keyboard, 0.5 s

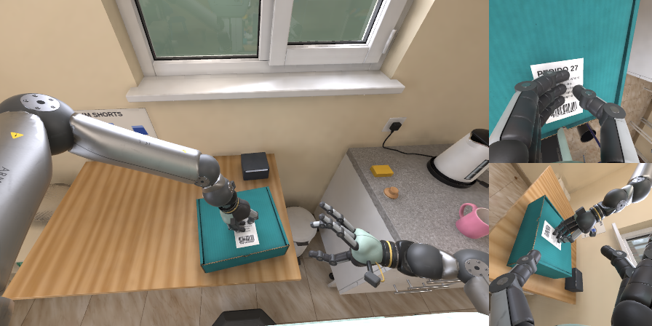R 190 539 201, -94 21 28, -10 -92 37, 89, tips 0 -54 145, 23 102 130, 0 52 147, -23 102 129. L 5 649 307, 31 95 10, 95 -31 2, 8, tips 0 12 145, 23 -11 147, 0 -13 148, -23 -15 149. Base. Camera 770, 0 75 66, 100 0 0

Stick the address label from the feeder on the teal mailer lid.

L> d5 r2 s26 x2 middle 0 1 -1 ring 0 7 -3
